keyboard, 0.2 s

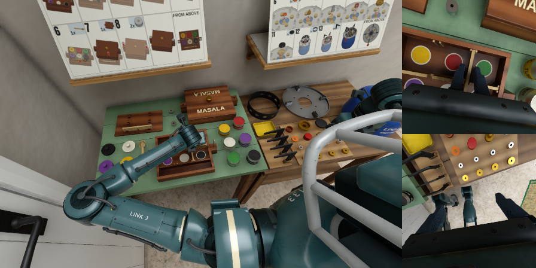R 446 532 314, 0 100 0, 100 0 6, 110. L -65 655 384, -8 90 43, 98 0 18, 20. Base. Camera 686, -3 84 54, 100 3 0

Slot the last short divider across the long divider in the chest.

L> a3 r14 w1 q1
